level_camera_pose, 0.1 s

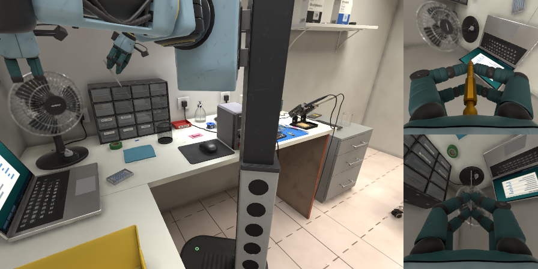R -346 65 853, -55 83 0, -1 0 -100, 0, tips 19 -7 130, 19 7 130, -19 7 131, -19 -7 131. L -419 45 503, -47 72 51, 49 69 -53, 4, tips 19 10 109, 19 -11 109, -19 -6 108, -19 6 108. Base. Camera 1214, -1 39 92, 100 2 0
R413516463445583500499500400000t500500500i500500500m500500500r500500500 L395511376453572551549569447004t500500500i500500500m500500500r500500500 B500500500

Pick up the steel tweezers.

R414516463444583500499500400000t500502499i500496499m500494497r500505497 L396511376453572551548569447000t500495497i501509493m500506496r500495496 B473475466
